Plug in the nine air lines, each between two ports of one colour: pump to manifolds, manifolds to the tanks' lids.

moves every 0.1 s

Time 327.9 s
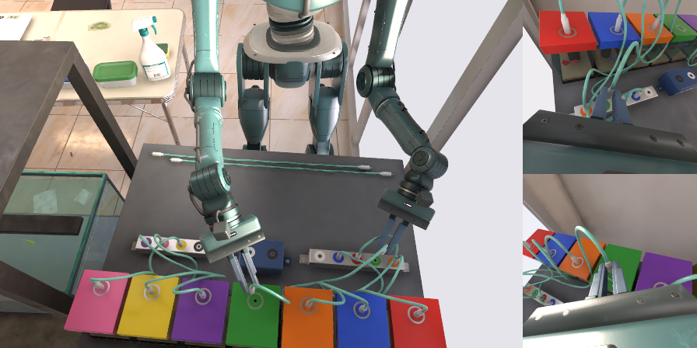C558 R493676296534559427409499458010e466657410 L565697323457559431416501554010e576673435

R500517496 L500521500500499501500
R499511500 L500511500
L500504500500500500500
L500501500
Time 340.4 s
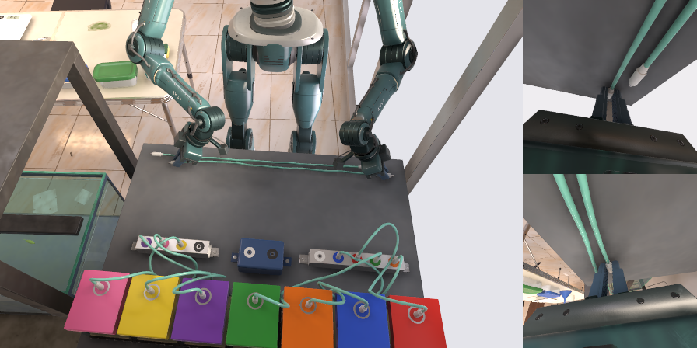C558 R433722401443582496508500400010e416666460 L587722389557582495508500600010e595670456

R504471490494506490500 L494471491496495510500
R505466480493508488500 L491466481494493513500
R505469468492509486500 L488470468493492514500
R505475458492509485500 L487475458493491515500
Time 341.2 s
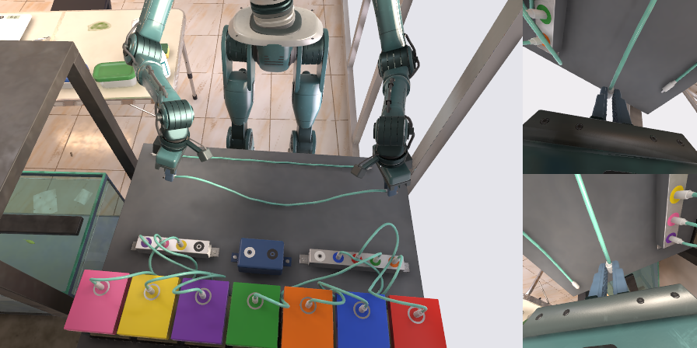C558 R437700373476596487479482404010e419659447 L579700361523597488482516597010e588663439

R509479455491509485500 L485480456492492515500
R512480458491509485500 L482480460492492516500
R517480462491509485500 L479480465492491515500
R520481466491509486500 L477481470493491515500
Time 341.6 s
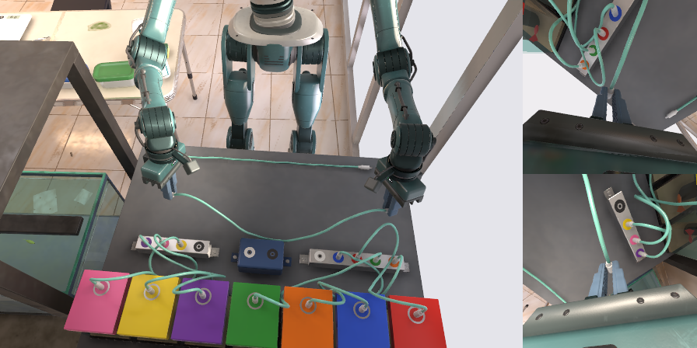C558 R443692355495597477462477411010e425654439 L571692344503598478466521592010e580656428

R524481469491509486500 L475482474493492515500
R528481471491509485500 L473482477492492516500
R531481473491509485500 L472482480492492516500
R532482476491509485500 L472483483493492515500
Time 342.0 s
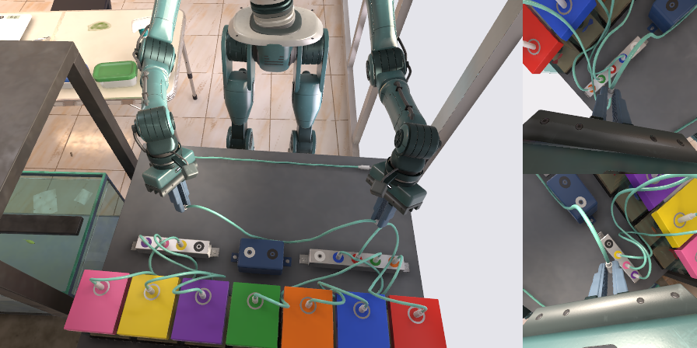C558 R454684343512593465445477420010e433652433 L560684334485593467450521584010e575653424

R533482477491509486500 L471485484493492515500
R533484478492509486500 L471488485493491515500
R532489479492509485500 L473493487493491516500
R532495481491509485500 L473498489493492516500
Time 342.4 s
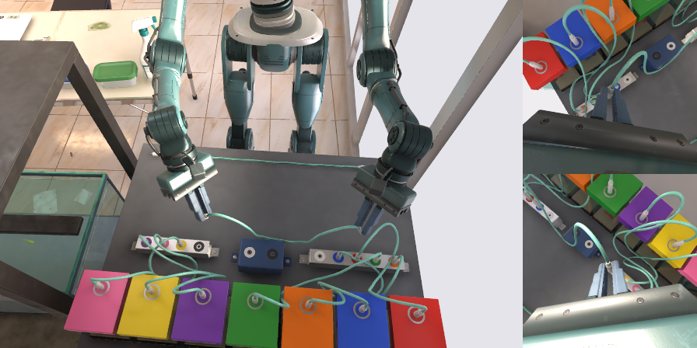C558 R468678334525584452431481430010e440651431 L548679327470584455436517575010e569653424

R530501484491510485500 L474504492492492515500
R529507487491510485500 L475510494492492515500
R528515490491509485500 L477519498493491516500
R526524493491509485500 L480527500493491516500
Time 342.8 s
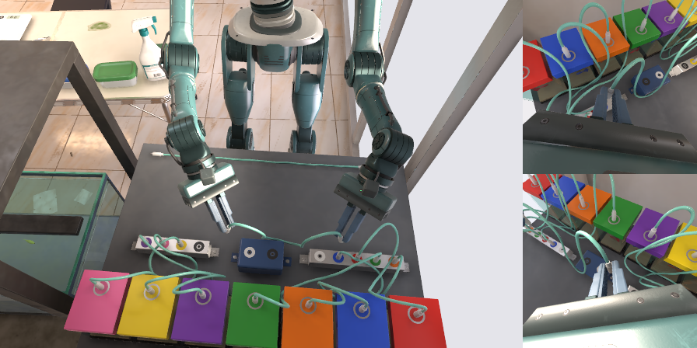C558 R481681328534571438419490443010e448656434 L538683325459571443424509565010e563659430

R523532496492509486500 L483535503493492514500
R520540498493508488500 L486543505494494511500
R513539499495505492500 L491541505496496508500
R506531500497502496500 L496533503498498504500
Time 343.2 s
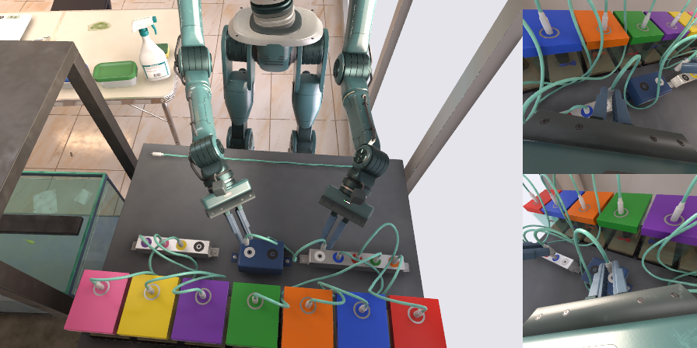C558 R489696327538558428412499452010e454662441 L532699326454558433418500557010e559666438

R501520500 L499520501
R500511500 L500510500
R500504500 L500504500
hold
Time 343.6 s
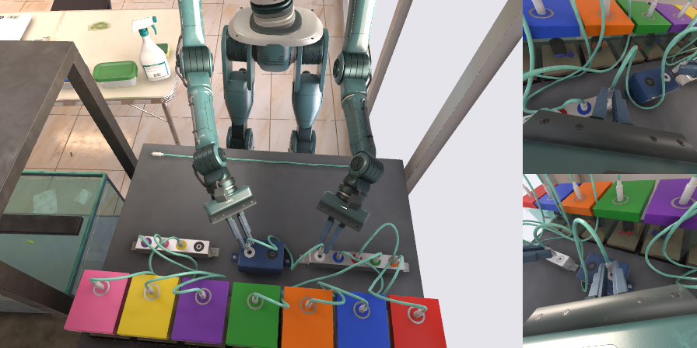C558 R490702328539557428412500453010e455662441 L532705326454557432417500556010e559666438

R500500500
hold
hold
R501503500 L501503500
R501507500 L502506501501500501500
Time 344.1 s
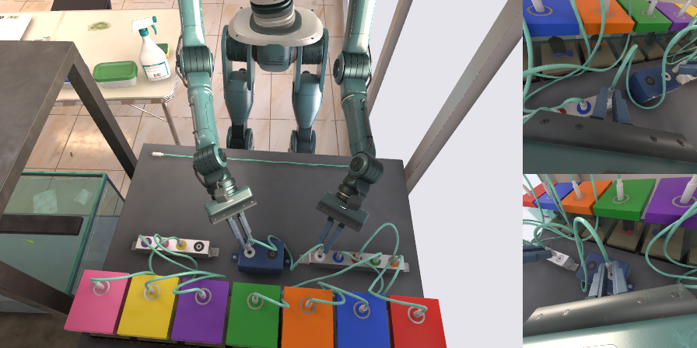C558 R490702328539557428412500453010e455662441 L532705326454557432417500556010e559666438

R501508500 L502508500
R500507500 L501507500
R500506500 L501506500
R500506500 L501506500
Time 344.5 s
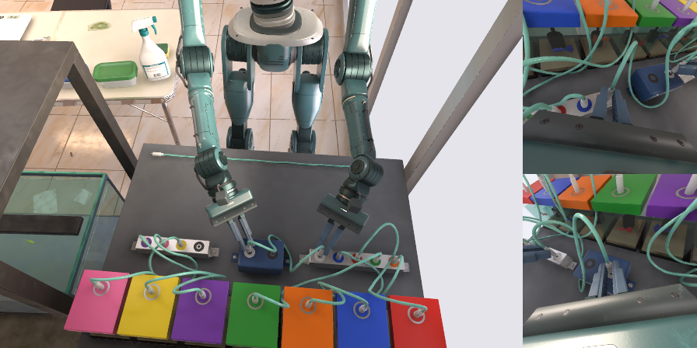C558 R490705328539557428412500453010e455662440 L532709326453558433417499556010e559666438

R500509501501500500500 L500508501
R499511501502501500500 L500510501501500500500
R499515502503500501500 L500515502503500499500
R498520502504500502500 L500520503504501499500
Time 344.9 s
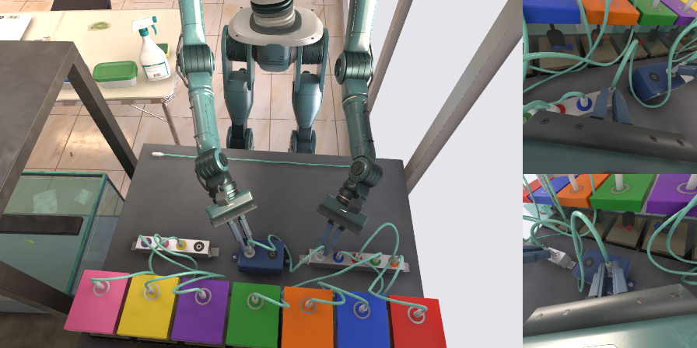C558 R490707328539557427412500453010e455661440 L532709327453557432417498556010e560665437

R497526503505500502500 L500525504505501498500
R496531504507500502500 L500530505506501498500
R495535505508500503500 L500534506508501497500
R495537506509500503500 L500537506
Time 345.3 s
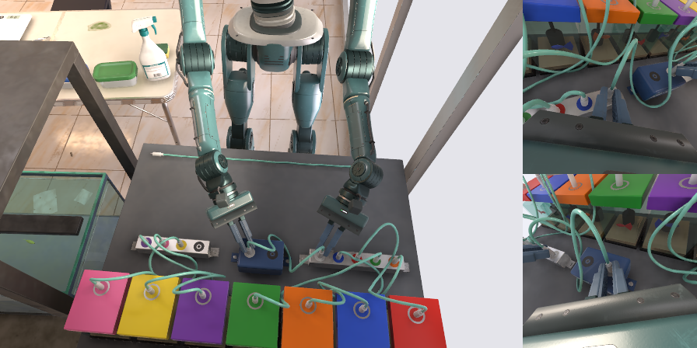C558 R490708328539557427412500453010e456659438 L532710327452556432417498556010e560664436

R495536507509500503500 L500537507509501496500
hold
L500533507
R495535506 L500532506
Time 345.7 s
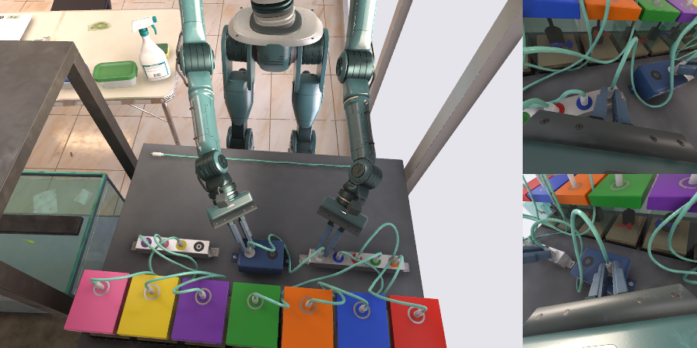C558 R490708328539557428412501453010e456659438 L532711326453557433417498556010e560664435

R496526505507500503500 L500523505506501498500
R498515503504500502500 L500514503503500498500
R499505501502500501500 L499505501501500498500e495505506
R501497500500500501500 L499497499500500499500e494502504
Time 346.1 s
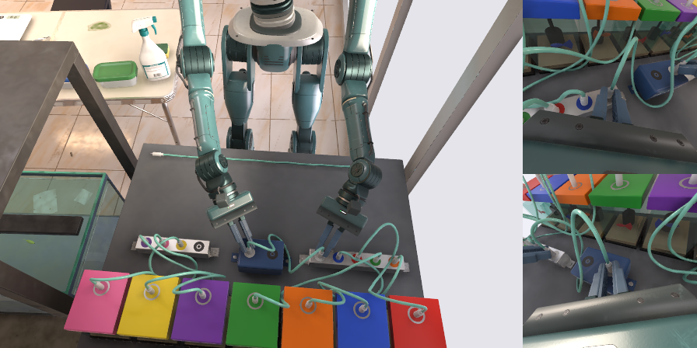C558 R490708328539557428412500453010e455662440 L532711326453557432417499556010e559666437

R501495499499500500500 L499496499500500500500e497500502
hold
hold
hold
